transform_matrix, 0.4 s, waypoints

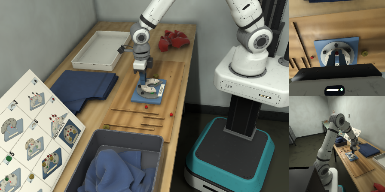R 384 -355 68, -1 0 -100, -94 -34 1, 11. Base. Camera 1149 189 721, -64 -46 -62, -54 84 -6
matrix: 0.341 -0.940 -0.007 0.384 -0.940 -0.341 -0.002 -0.355 -0.001 0.007 -1.000 0.068; gripper: 0.011
base: 0.000 0.000 0.000

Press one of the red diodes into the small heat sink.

matrix: 0.341 -0.940 -0.009 0.384 -0.940 -0.341 0.000 -0.355 -0.003 0.009 -1.000 0.057; gripper: 0.000
base: 0.000 0.000 -0.001
